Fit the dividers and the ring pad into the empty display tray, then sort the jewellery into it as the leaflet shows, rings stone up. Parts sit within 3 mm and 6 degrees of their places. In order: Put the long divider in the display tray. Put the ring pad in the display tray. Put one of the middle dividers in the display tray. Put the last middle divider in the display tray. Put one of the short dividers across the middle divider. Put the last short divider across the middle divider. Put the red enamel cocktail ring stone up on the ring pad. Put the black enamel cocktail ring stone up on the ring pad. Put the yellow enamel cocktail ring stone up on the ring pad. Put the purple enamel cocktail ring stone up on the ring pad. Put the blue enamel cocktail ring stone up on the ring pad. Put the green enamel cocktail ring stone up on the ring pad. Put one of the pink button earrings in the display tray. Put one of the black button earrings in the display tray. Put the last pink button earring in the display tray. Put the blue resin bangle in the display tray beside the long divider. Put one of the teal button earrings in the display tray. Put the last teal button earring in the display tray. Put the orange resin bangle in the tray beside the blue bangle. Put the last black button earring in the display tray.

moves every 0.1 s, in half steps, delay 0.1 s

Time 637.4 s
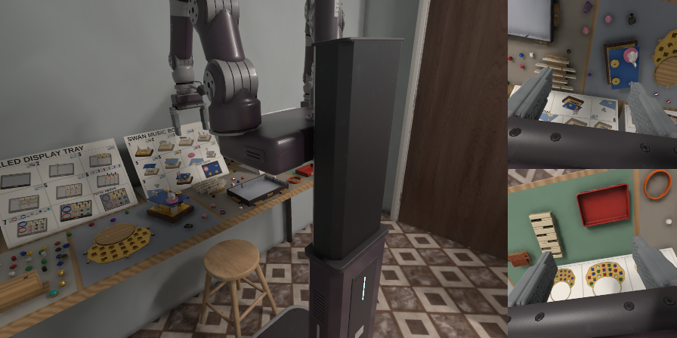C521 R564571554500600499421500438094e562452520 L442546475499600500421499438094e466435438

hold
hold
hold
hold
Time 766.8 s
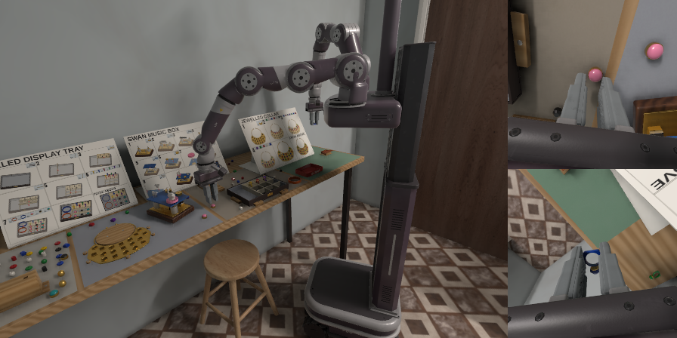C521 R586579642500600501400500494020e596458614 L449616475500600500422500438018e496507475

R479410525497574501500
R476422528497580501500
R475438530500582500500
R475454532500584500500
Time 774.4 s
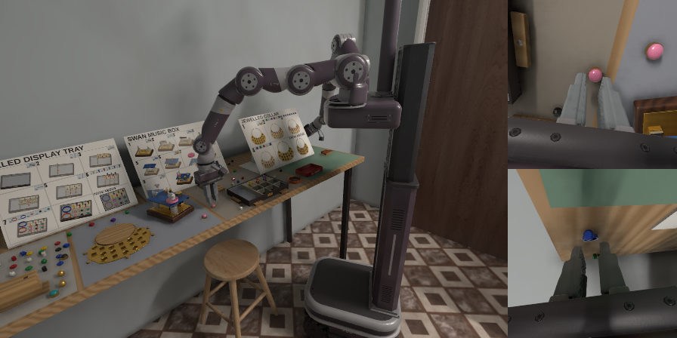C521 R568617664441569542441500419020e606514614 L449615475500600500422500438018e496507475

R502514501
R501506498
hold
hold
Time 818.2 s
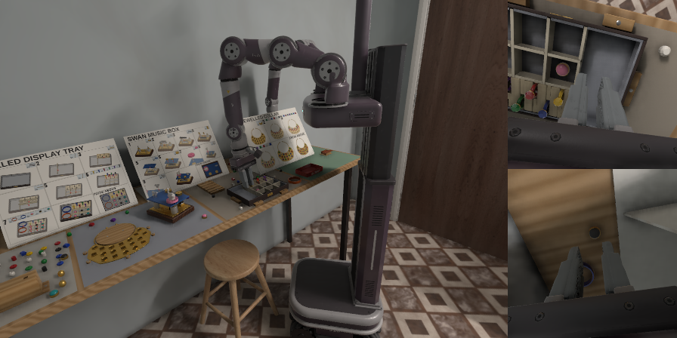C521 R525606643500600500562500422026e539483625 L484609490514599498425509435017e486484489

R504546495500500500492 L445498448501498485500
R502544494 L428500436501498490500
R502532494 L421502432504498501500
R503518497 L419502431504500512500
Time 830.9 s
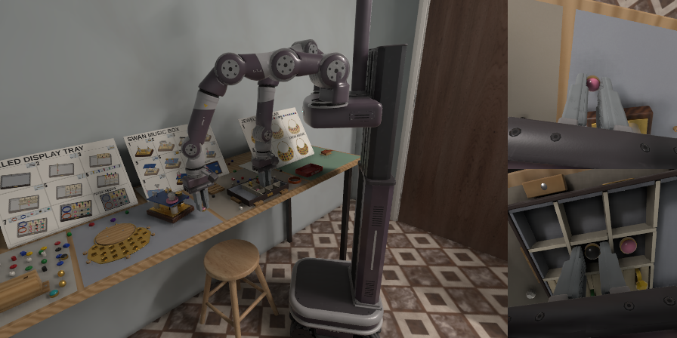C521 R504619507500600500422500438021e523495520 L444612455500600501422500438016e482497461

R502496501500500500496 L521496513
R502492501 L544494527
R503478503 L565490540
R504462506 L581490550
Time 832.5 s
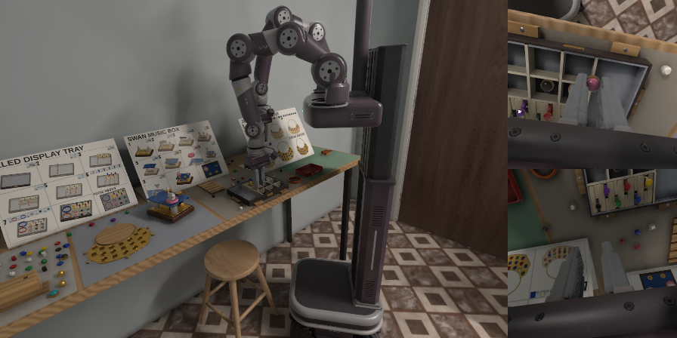C521 R504572540499600499422499438026e531450549 L498609490499600500422500438016e496483490

R505428586e518470533 L524524510e613530482
R506430590 L510518501e587524480
R507434595e550460559 Le549516487
R505440601e555472556 L506502500
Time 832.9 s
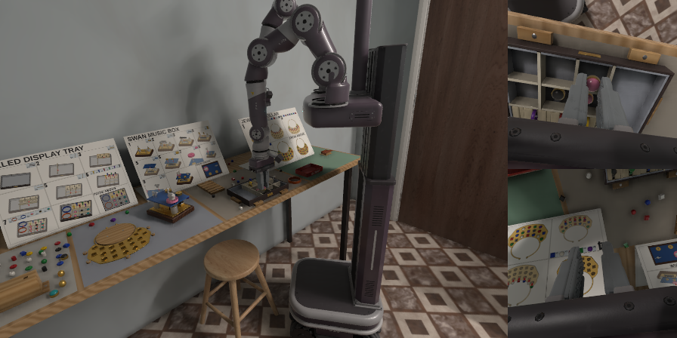C521 R505557559499600499422499438026e540439562 L501613491499600500422500438016e510487489

R504446602e545476549 Le503502499
R504454604 L502500501e509502497
R502460608 Le512502496
R500468609 L503498499500500500500
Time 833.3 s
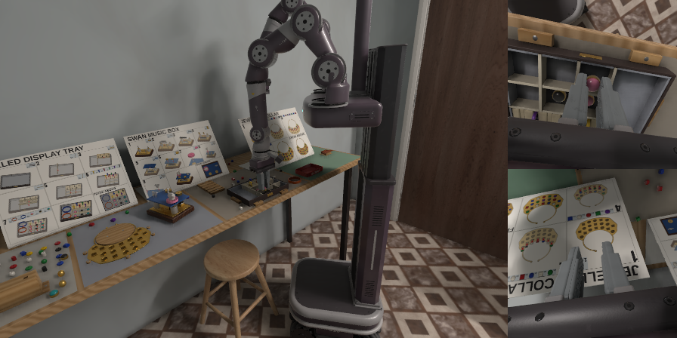C521 R505548581499600499422499438026e548435573 L501613491499600500422500438016e510487489

R497478611 Le500500500
R496490614 Le503500499
R494500616
R492512613 Le500500500
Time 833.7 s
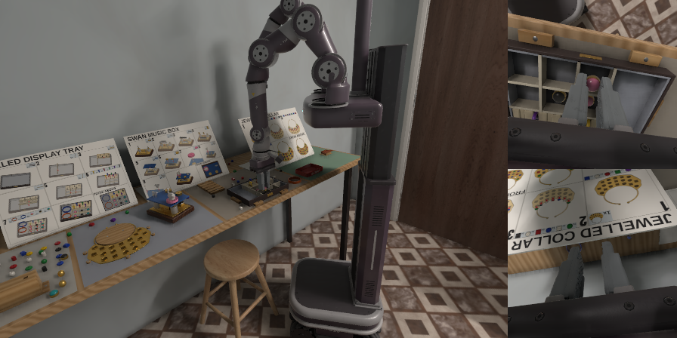C521 R504545605500600499422499438026e547437584 L501613491500600500422500438016e510487489

R492524609 Le502500501
R492538602 Le507502498
R495554593
R497572581 Le504500499
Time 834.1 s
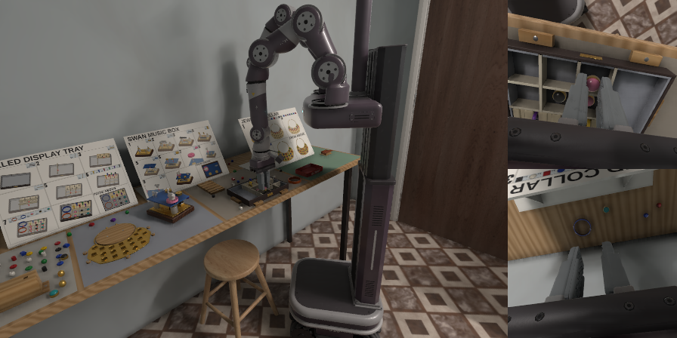C521 R502553627500600499422499438026e541447597 L501613491500600500422500438016e510487489

R498586563504500501500
R500598544 Le504502499
R503606528
R505610516 Le504502499
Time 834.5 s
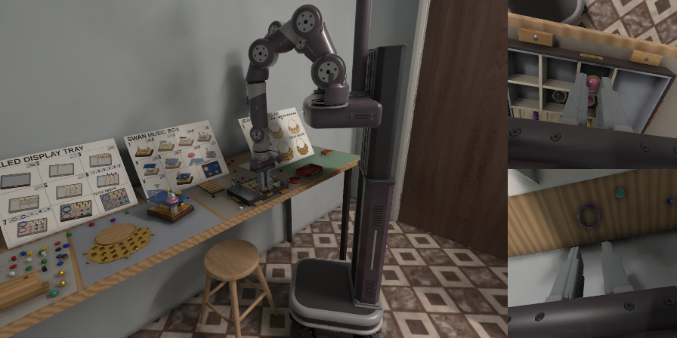C521 R501574638500600499422499438026e534462609 L501613491500600500422500438016e510487489

R506610508
R503612503 Le504502499
R502614501
R501606498 Le504502499
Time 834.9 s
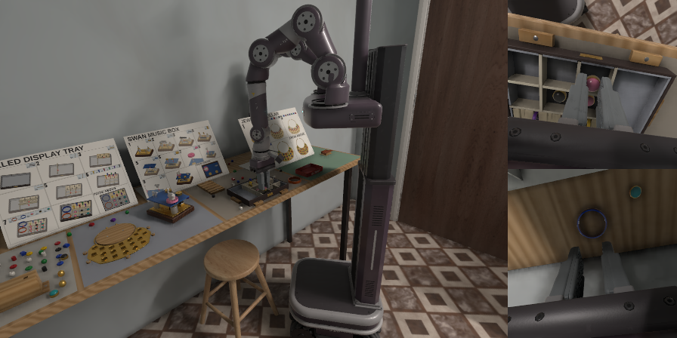C521 R502598639500600499422500438026e528481615 L501613491499600500422500438016e510487489

R501594498
R503574499502500501492 Le503502499
R503550497
R501528496 Le504502499
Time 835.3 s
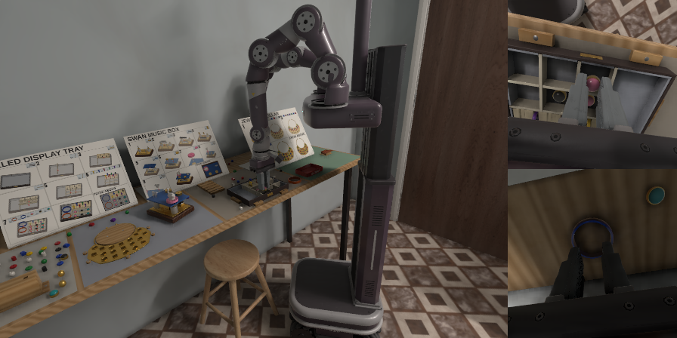C521 R502615639500600500422500438018e526495617 L501613491500600500422500438016e510487489

hold
hold
hold
hold
hold
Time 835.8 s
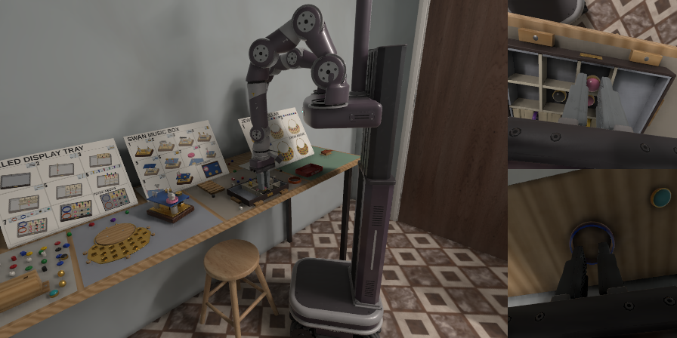C521 R502616639500600500422500438018e526496617 L501613491500600500422500438016e510487489

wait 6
R501498496 L499500496
Le494502498
R501498496 Le498502499
Le500502500
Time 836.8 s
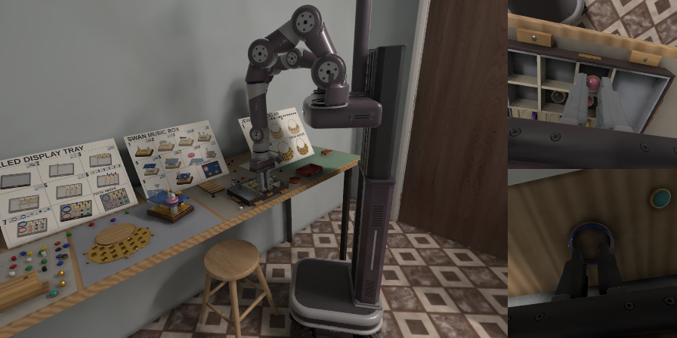C521 R502616639500600500422500438018e526496617 L501613491500600500422500438016e510487488

Le503502499
hold
hold
L501506498
L499514496
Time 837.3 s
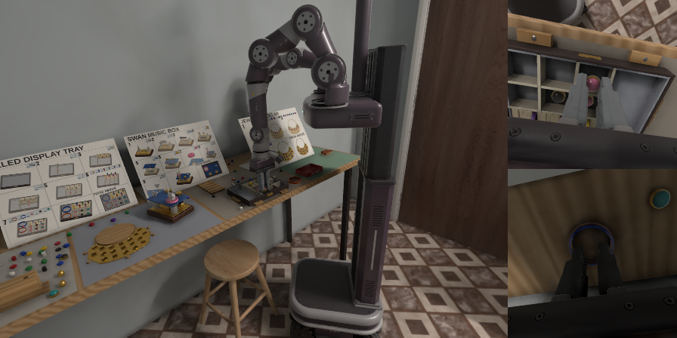C521 R502616639500600500422500438018e526496617 L501613491500600500422500438016e510488488

L501518496
L501516498
L503514499
L503514499
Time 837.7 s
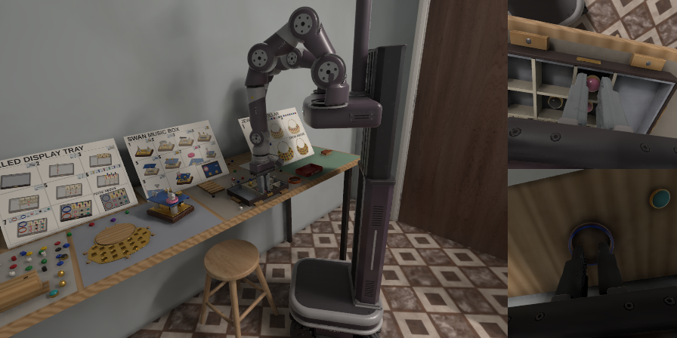C521 R502616639500600500422500438018e526496617 L500617491500600500422500438016e509491488

hold
hold
hold
L501500498500500500510
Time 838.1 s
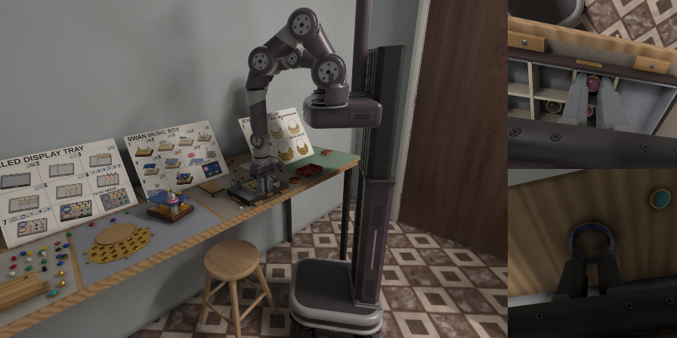C521 R502616639500600500422500438018e526496617 L500619491500600500422500438016e509493488

L501500498500500500504
L501496498
L501494498
L503494499
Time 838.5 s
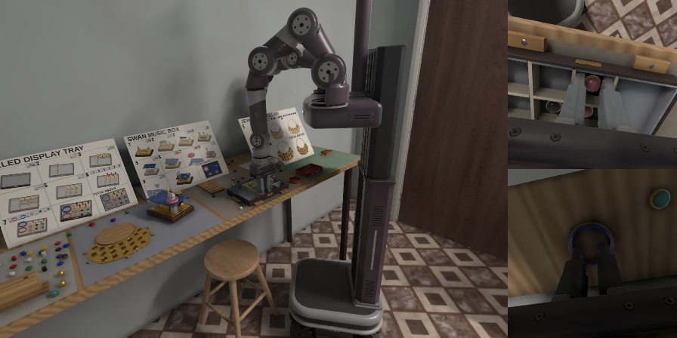C521 R502616639500600500422500438018e526496617 L500619491500600500422500438020e509492488

L503496499
hold
hold
R501504498
R503510499
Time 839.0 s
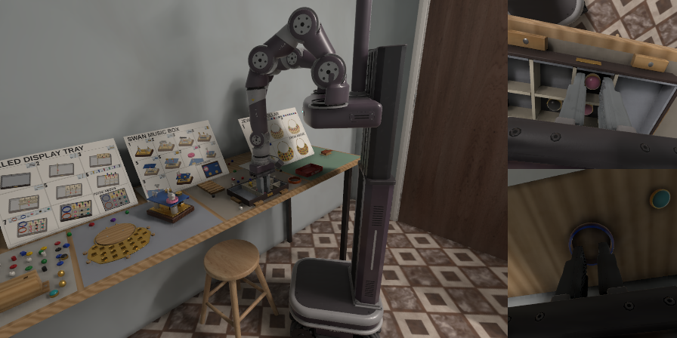C521 R502616639500600500422500438018e526497617 L500618491500600500422500438020e509492488

R503518497
R503522497
R503520497
R503514499500500500512
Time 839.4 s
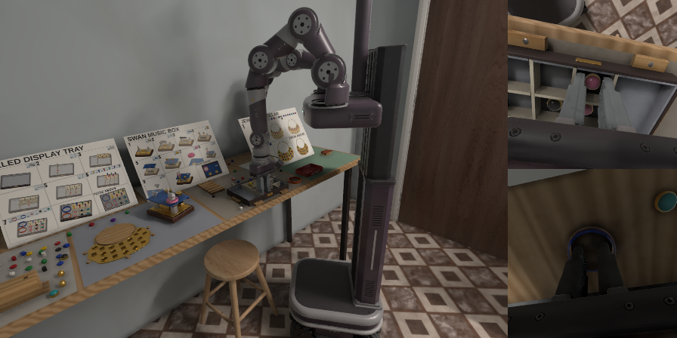C521 R502621639500600500422500438018e525501617 L500618491500600500422500438020e509492488

R503506499
hold
hold
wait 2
R503476499 L501496498502500501497
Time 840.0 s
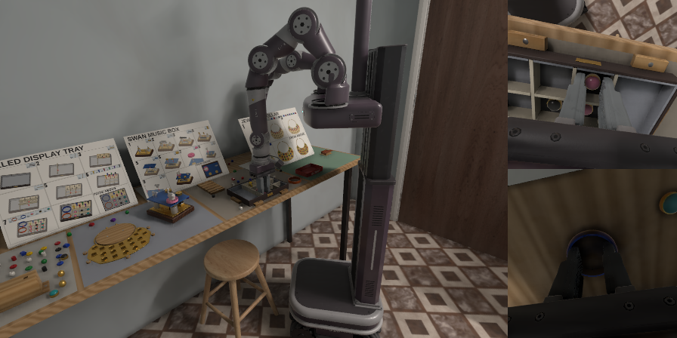C521 R502622639500600500422500438028e525502617 L500618491500600500422500438020e509492488

R503450499 L501492498
R500420500 L501482496
R501398498 L502470492500498500500
R501386498 L498452480500488500500
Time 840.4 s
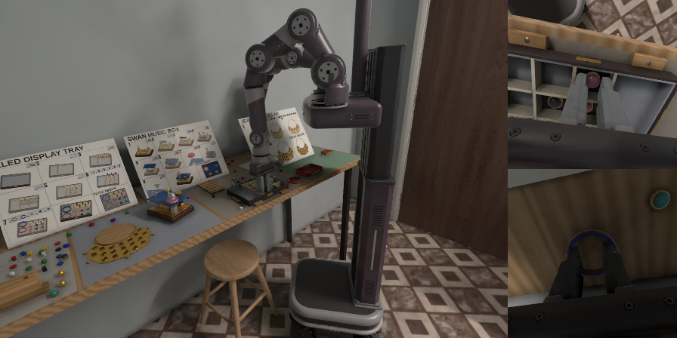C521 R502610639500600500422500438028e527487616 L500615491500600501422500438017e508488488

R501386498500500500500 L495442465500478500500
R499384497 L490440442500466500500
R496384492 L484444425498454499500
R496386486 L481448416499448497500
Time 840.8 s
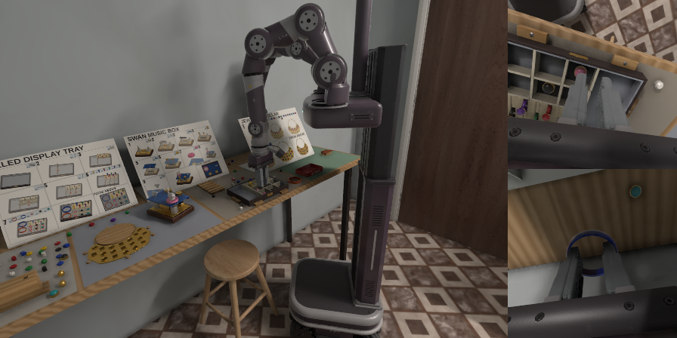C521 R502586639499600501422500438028e532468611 L499603481499600501436500423017e506476478

R499388479 L482448414499448497500
R497392470e516460478 L480448413501448498500e481450424
R498398461e514472475 L479448415500448500500e480452426
R500420456 L481458429498456499500
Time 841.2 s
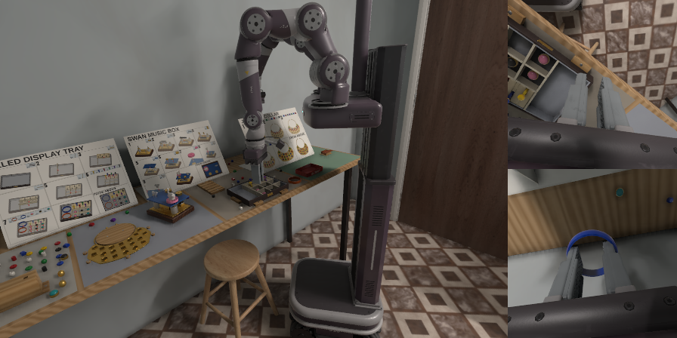C521 R501563634500600500422500438028e539453601 L495592463499600501469501405017e501465461

R502444454 L486468445498468499500
R504458457 L488470454498472499500
R501460458 L487472458500474500500
R503464446 L489476463501478498500
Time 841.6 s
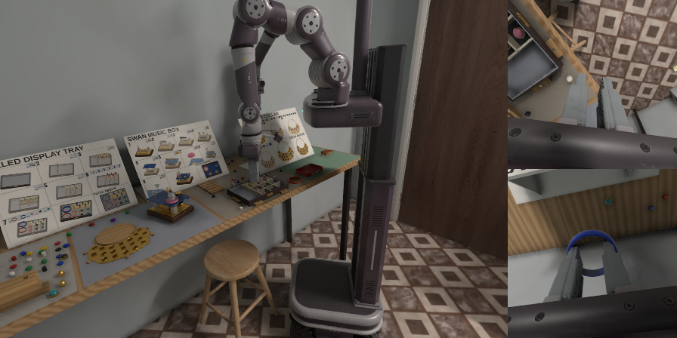C521 R501551624500600501422500438028e543445593 L492586451499600500494500400017e502459454

R503466432 L492478466500480500500
R503470419 L495482471500484500500
R502476404 L501490485500492500500
R501484395 L501498496500498500500
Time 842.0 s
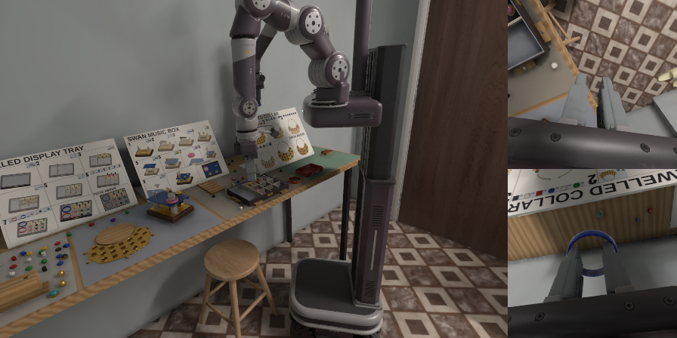C521 R501544609500600501422500438028e547439583 L491582444500600500507500400017e505456450

R498492390 L502500501
R494502389
R493512388
R489520391496500501500
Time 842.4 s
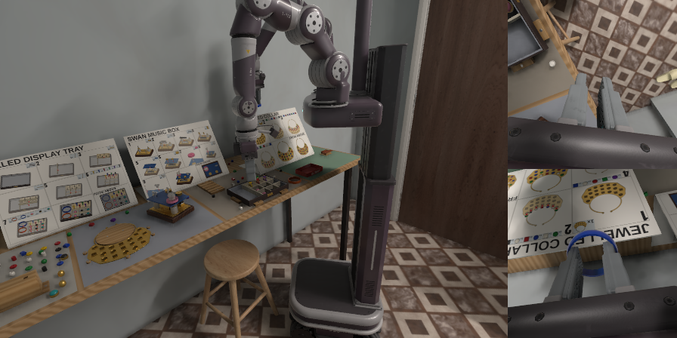C521 R499544586500600502422501438028e548438572 L491582444500600500508500400017e505457450

R485526392
R481534397
R478540400
R476548400
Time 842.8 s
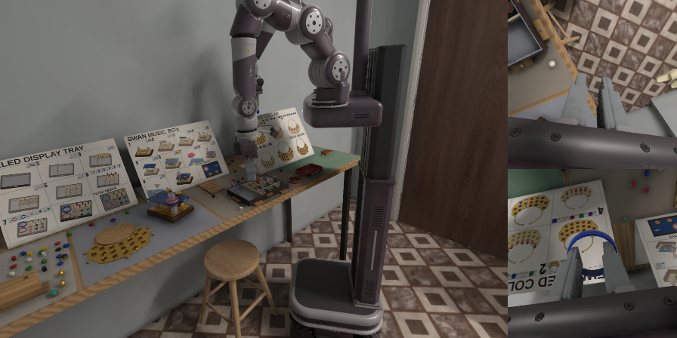C521 R496550563500600501422501438028e541442563 L491582444500600500508500400017e505457450

R477552404
R477558408
R476562412
R476566414
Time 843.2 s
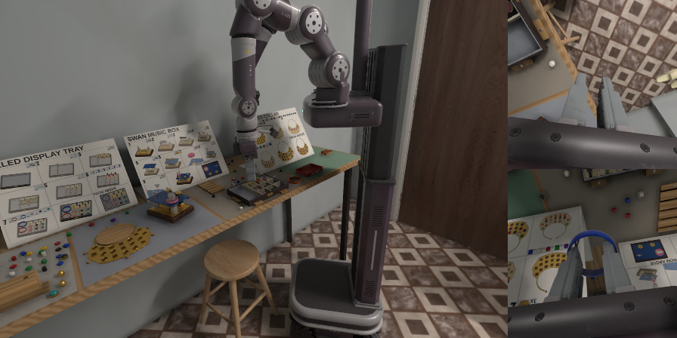C521 R490562543500600501422501438028e531452551 L491582444500600500507500400017e505457450

R477570417497500501500
R476574419
R478576421
R479578424
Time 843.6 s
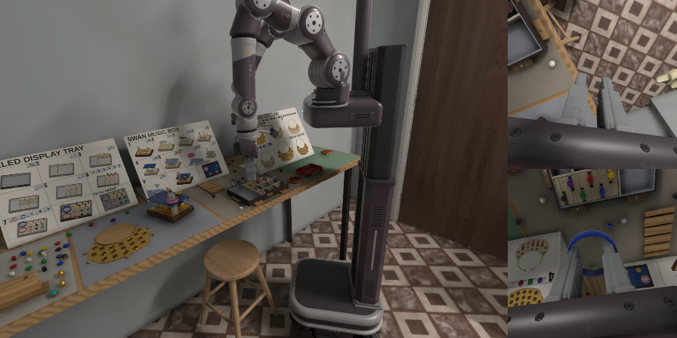C521 R484578525501600501422501438028e523467539 L491582444500600500508500400017e505456450

R480578426
R481582429
R483582431
R483580436
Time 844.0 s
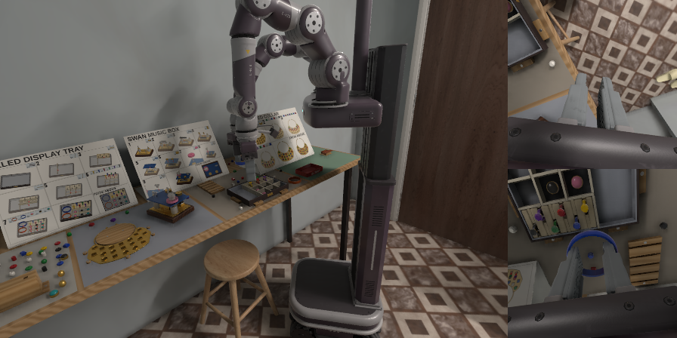C521 R480596509501600501422502438028e518487529 L491582444500600500508500400017e505456450

R488576448
R491566463
R495550482
R499530496
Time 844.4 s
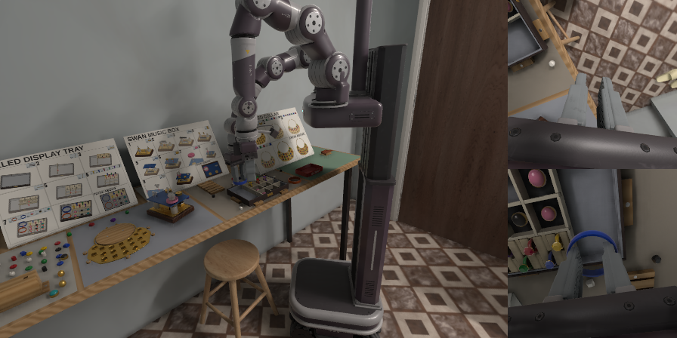C521 R477611499501600501422501438028e517504524 L491582444500600500508500400017e505456451

R500512500
hold
hold
hold
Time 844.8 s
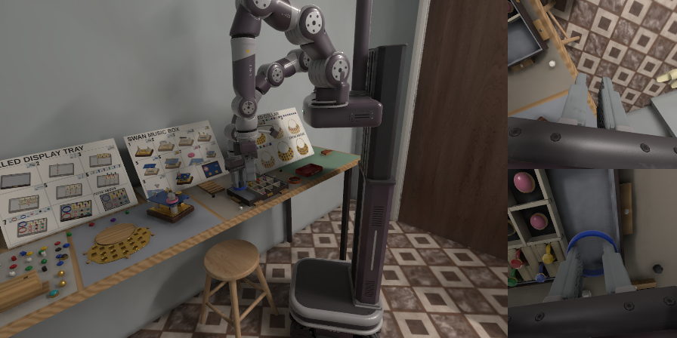C521 R477614499500600500422500438028e517505524 L491582444500600500508500400017e505456450

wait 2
R503498505 L504496506
hold
R503498503
hold
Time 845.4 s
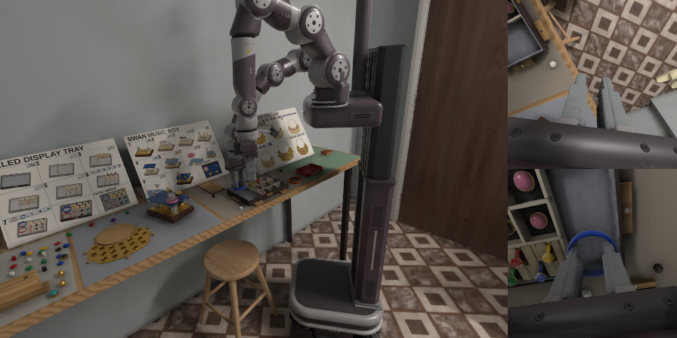C521 R477614499500600500422500438028e517505524 L491582445500600500508500400017e505456451

hold
R504506501
R504514501
R502520501
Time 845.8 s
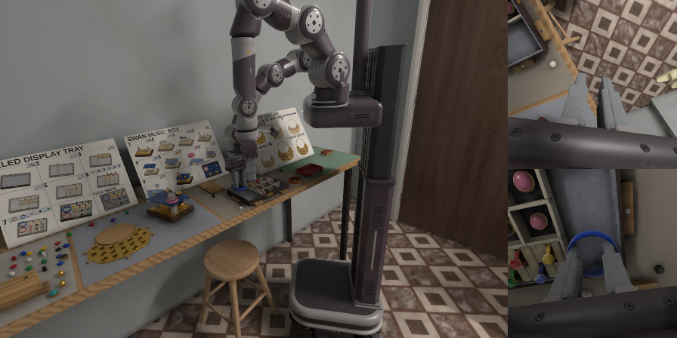C521 R477616499500600500422500438028e517507524 L491582445500600500508500400017e505456451

R502524501500500500500
R502522501
R504516501
R502508501
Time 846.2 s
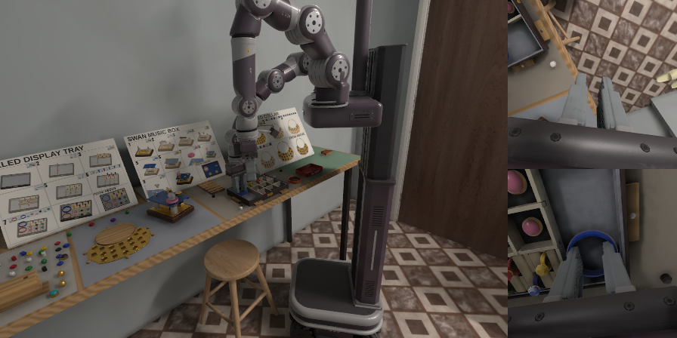C521 R477621499500600501422501438028e517512524 L491582445500600500508500400017e505456451

hold
R502498501500500500500
hold
hold
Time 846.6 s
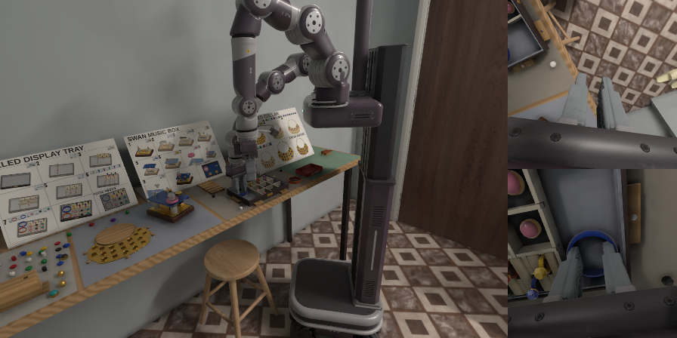C521 R477621499500600501422501438028e517512524 L491582445500600500508500400017e505456451

R501498503500500500490
hold
hold
hold
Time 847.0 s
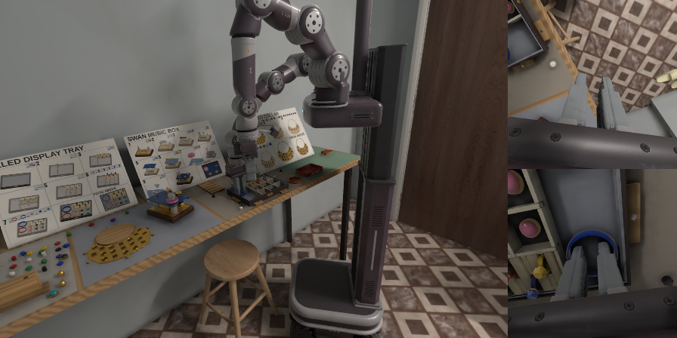C521 R477621499501600501422501438018e517513524 L491582445500600500508500400017e505456451

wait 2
R504482501
R503464503
R503440511500494500500
R504422527501488498500
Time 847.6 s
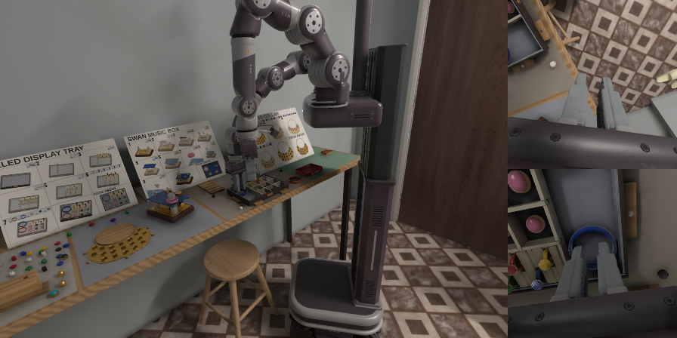C521 R477614500500600501423501437018e517505524 L491582445500600500508500400017e505456451

R505410544501482498500
R507408557501476496508
R508408566501472498500
R509410570501472498500
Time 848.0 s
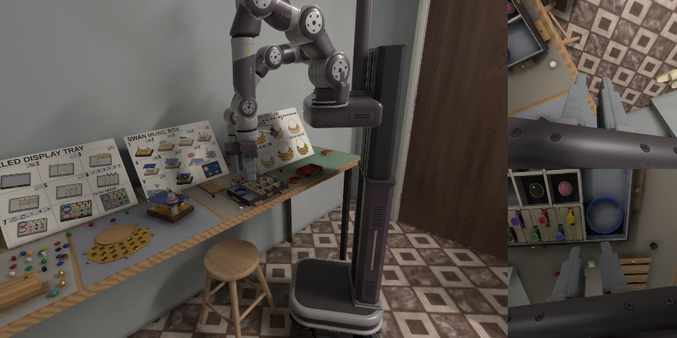C521 R478595511501600500434500425026e518484532 L491582445500600500508500400017e505456451

R509412570502472501500
R508412572501472503500
R509414576501474504500
R508416578501474504500
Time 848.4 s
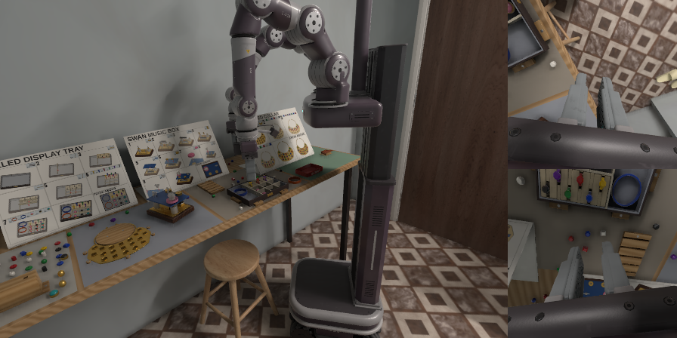C521 R479576526498600499451498413026e522465542 L491582445500600500508500400017e505456451

R509418581501476504500
R510424583502478507500
R511428588501478509500
R512432590503480509500
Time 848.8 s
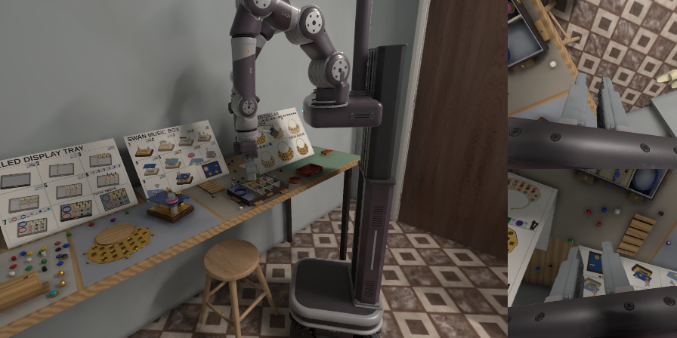C521 R480560544492600498467495406026e531451554 L491582445500600500508500400017e505456451

R513438595505484510500
R512444599507484511500
R512452603508486509500
R512460609508490507500
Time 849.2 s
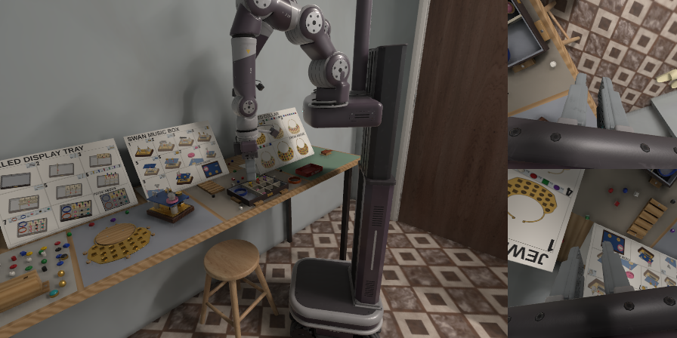C521 R483548564484599500479496402026e541442565 L491582445500600500508500400017e505456451

R512472611509492505500
R511482615511492506500
R513494616511492504500
R513506616510492501500
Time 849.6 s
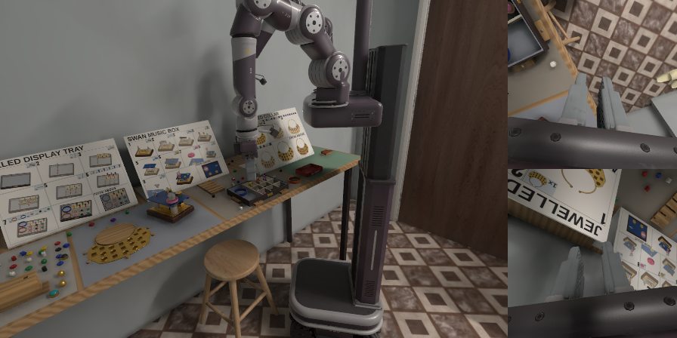C521 R485544588480598504485501401026e546439574 L491582445500600500508500400017e505456451

R511520613511490499500
R512536605510488495500
R514556593509482492500
R514572578508478490500
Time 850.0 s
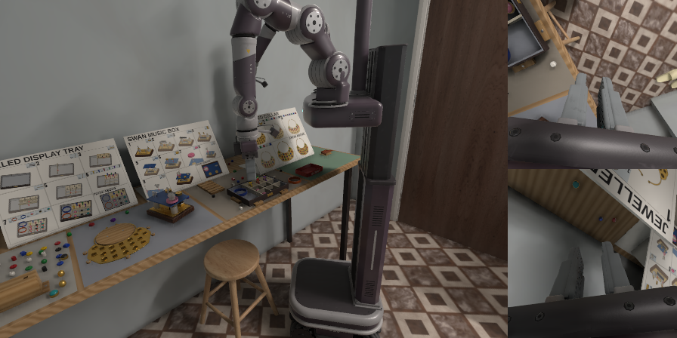C521 R487552610482598507495506400026e541445585 L491581445500600500508500400017e505456451

R515586557506472489500
R514600540502468486500
R513608523501464485500
R511610510500462487500
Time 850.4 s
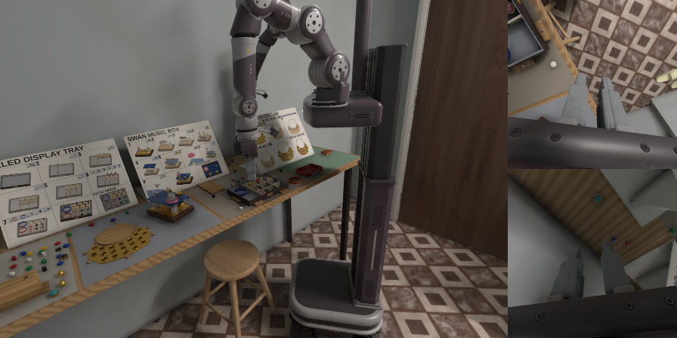C521 R489573619491599505519506402026e531459595 L491581445500600500508500400017e505456451

R510610501499460489500
R509610497499458491500
R510610495499458491500
R508608494498460493500
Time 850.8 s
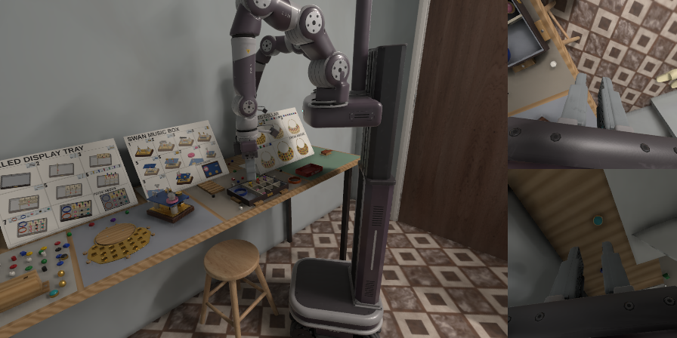C521 R491597618498600501548502412026e523478600 L491581445500600500508500400017e505456451

R506594496499468497500
R506580494500478500492
R506556494
R506538496502496501500
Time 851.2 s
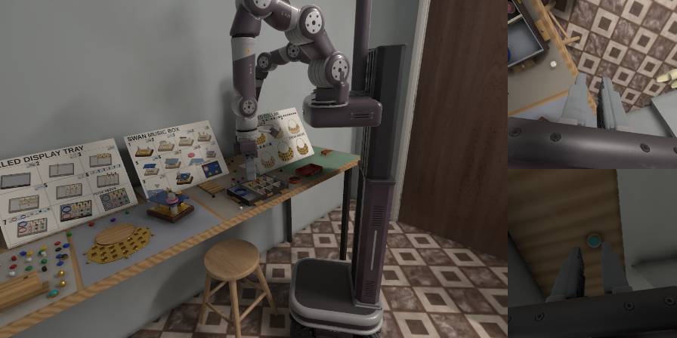C521 R492614617500600500562500421018e519493602 L491581445500600500508500400017e505456451

R503518497
hold
hold
hold
hold
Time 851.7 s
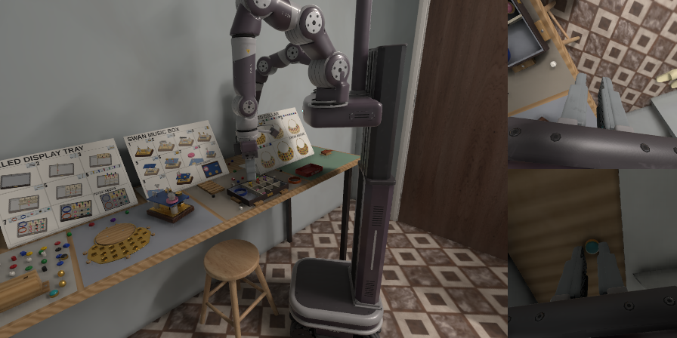C521 R492616617500600500562500422018e519496601 L491581445500600500508500400017e505456451

hold
hold
R503500499
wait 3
R500502500
R500508500
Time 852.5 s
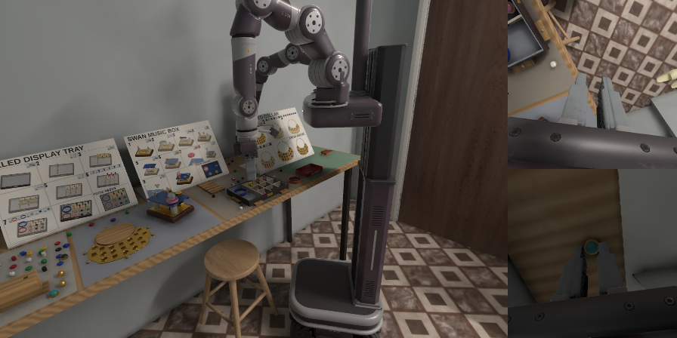C521 R492617617500600500562500422018e519496601 L491581445500600500508500400017e505456451

R500516500
R500518500
R502516501
R502512501
